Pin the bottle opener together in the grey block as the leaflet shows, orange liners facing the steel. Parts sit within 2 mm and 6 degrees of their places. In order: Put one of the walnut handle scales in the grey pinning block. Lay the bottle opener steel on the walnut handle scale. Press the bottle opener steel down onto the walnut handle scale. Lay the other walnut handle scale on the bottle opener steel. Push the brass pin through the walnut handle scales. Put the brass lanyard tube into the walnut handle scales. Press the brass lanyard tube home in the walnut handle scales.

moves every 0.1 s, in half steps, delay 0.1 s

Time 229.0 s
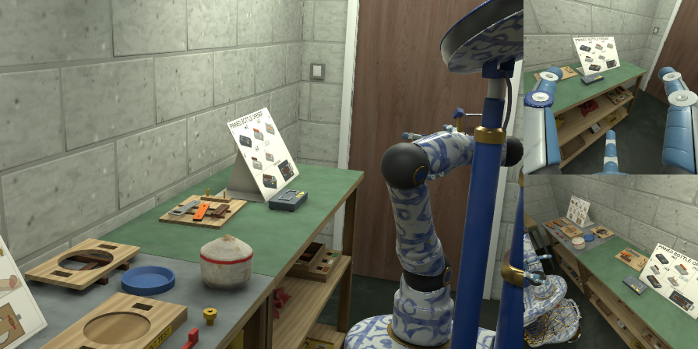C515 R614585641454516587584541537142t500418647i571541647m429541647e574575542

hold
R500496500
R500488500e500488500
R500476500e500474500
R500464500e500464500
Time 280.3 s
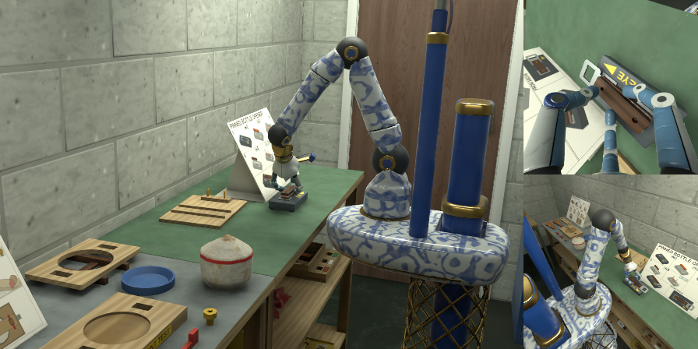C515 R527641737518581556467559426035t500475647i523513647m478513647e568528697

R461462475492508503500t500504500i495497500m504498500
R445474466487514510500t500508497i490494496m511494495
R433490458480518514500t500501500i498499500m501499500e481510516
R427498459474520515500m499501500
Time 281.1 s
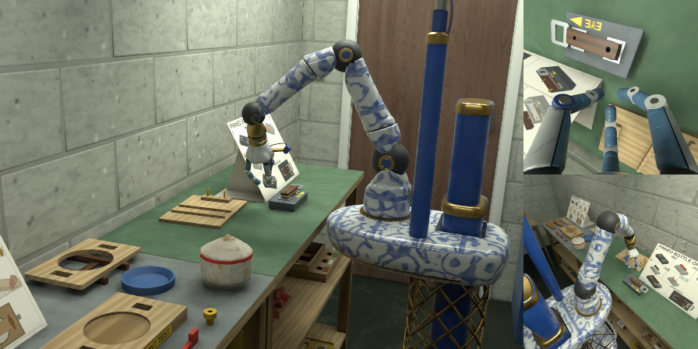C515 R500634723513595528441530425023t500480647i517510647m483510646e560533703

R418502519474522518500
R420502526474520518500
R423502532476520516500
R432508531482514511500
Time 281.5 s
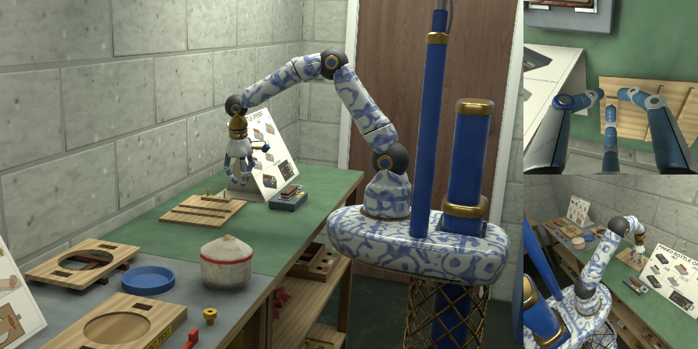C515 R481635727505600507427508433023t500480647i517510647m483510646e551541712

R444516526491508508500
R466520515495504506500
R488518508
R497510503
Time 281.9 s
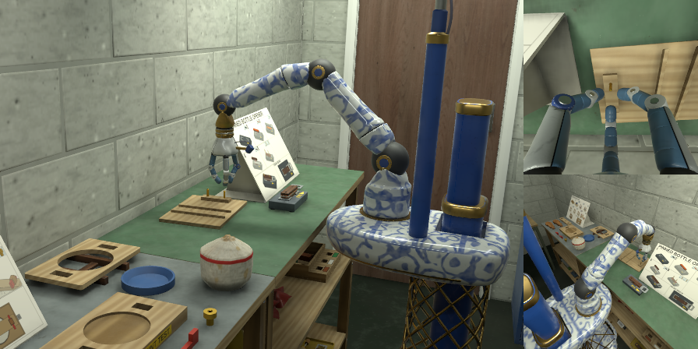C515 R471638731500600500423500437023t500480647i517510647m483510646e546547716

hold
hold
hold
hold
R503508500
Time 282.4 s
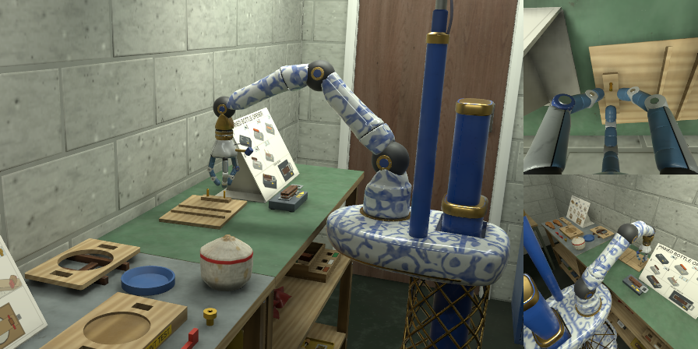C515 R471639731500600500423500437023t500480647i517510647m483510646e546547716

R504518498
R504524498
R503528500
R503524500
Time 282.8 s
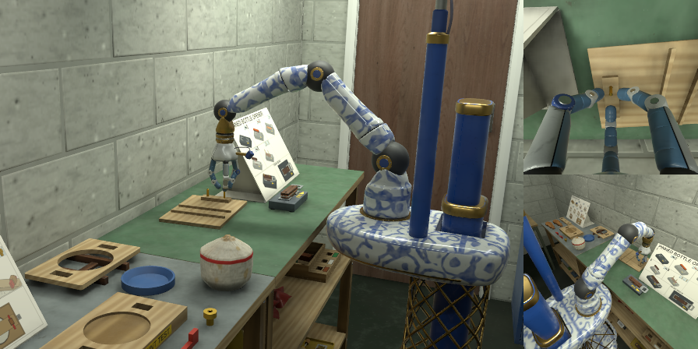C515 R472643731500600500423500437023t500480647i517510647m483510646e545548717

R500516500
hold
hold
hold
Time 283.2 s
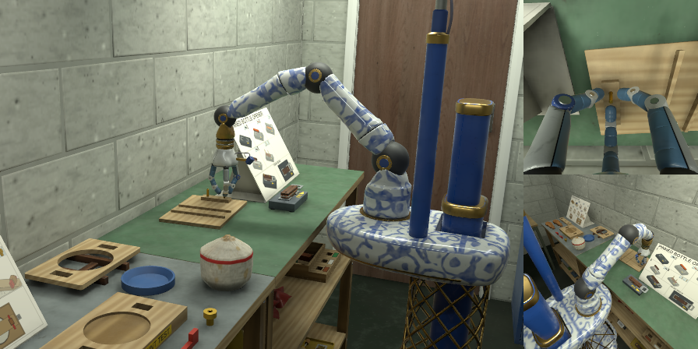C515 R472646731500600500423500437023t500480647i517510647m483510646e545549717

Rt500508501i494497501m506497501
hold
Rt500510499i494496500m506496500
Rt500506499i493496499m506496499
Ri495497499
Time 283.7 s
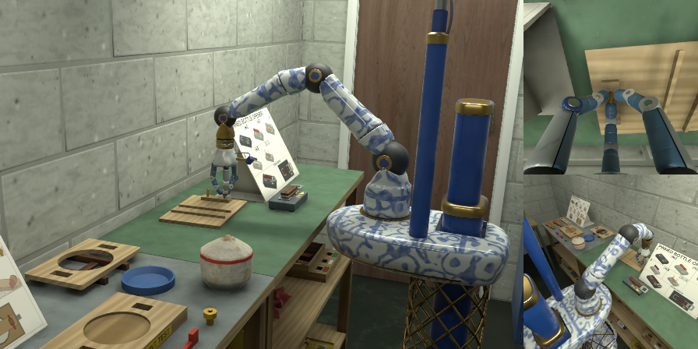C515 R472646731500600500423500437006t500491647i510506647m490506647e545549717

Rm503498500
Ri496498498m504498499
Rt500502499i495497497m506497498
Rt500503498i493496496m508496497
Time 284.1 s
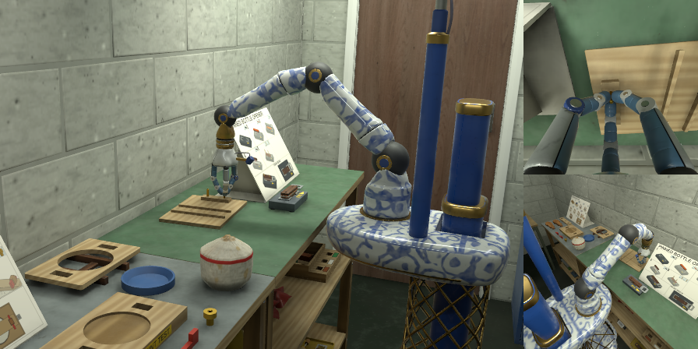C515 R472646731500600500423500437003t500491647i509505647m492505647e545549717

Ri492495496m509496497
Rt500504498i491495496m510496496
Rt500505498i490496495m510496495
hold
